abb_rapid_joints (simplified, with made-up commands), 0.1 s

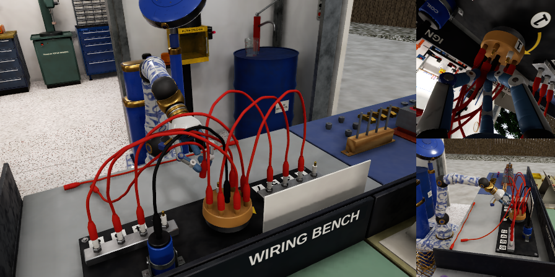R joints -19 2 -27 91 22 39 -122, 623 -22 171, 78 11 -62, -19 98 -7, 8, tips 0 -19 145, 8 6 145, -3 7 142. Torso joints 267. Base. Camera 1258 -283 592, -82 36 -45, 42 91 -4
MoveAbsJ [-18.9,1.7,-27.3,90.9,21.7,38.6,-122.1], v10, fine, tool0;
g_MoveTo 8.1;
Set_thumb [0.0,-18.6,145.3];
Set_index [7.8,6.3,144.5];
Set_middle [-3.1,7.0,141.7];
Set_torso [267.3];
Set_base [0.0,0.0,0.0];

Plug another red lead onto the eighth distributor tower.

MoveAbsJ [-18.2,3.0,-27.0,92.8,26.2,34.7,-128.1], v150, fine, tool0;
g_MoveTo 19.7;
Set_thumb [0.0,12.4,125.3];
Set_index [-10.3,-20.7,122.5];
Set_middle [8.9,-16.0,126.7];
